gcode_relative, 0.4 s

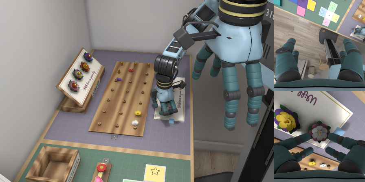R 293 -199 9, 1 0 -100, -16 99 0, 34, tips 19 -25 111, 19 25 110, -19 22 109, -19 -22 109. L 330 220 440, 0 0 -100, 0 -100 0, 112, tips 19 66 131, 19 -66 131, -19 -66 131, -19 66 131. Base. Camera 534 523 715, -15 -77 -62, -98 20 -2

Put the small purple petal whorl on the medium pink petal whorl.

T1 G91 G1 X10.9 Y-18.1 Z30.7 A1.1 B-1.9 C-2.0 S30.1
T1 M100 (thumb) 0.0 4.0 -2.6
T1 M100 (index) 0.0 -4.4 -2.8
T1 M100 (middle) 0.0 -4.3 -1.8
T1 M100 (ring) 0.0 5.3 -1.0
